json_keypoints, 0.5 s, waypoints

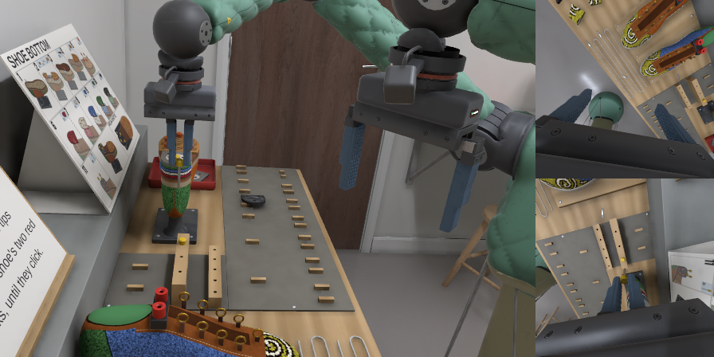R 738 -521 222, -1 0 -100, 75 -66 0, 13. L 770 -116 318, 0 0 -100, 0 -100 0, 110. Camera 1215 82 524, -70 -59 -40, -67 73 10
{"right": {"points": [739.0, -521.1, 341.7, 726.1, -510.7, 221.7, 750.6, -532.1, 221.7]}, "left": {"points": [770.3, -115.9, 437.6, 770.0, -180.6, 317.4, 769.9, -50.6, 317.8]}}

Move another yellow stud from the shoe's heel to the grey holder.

{"right": {"points": [755.8, -487.8, 242.2, 748.3, -481.5, 122.2, 763.3, -494.7, 122.2]}, "left": {"points": [769.9, -115.3, 437.7, 769.7, -180.0, 317.6, 769.5, -50.0, 317.9]}}
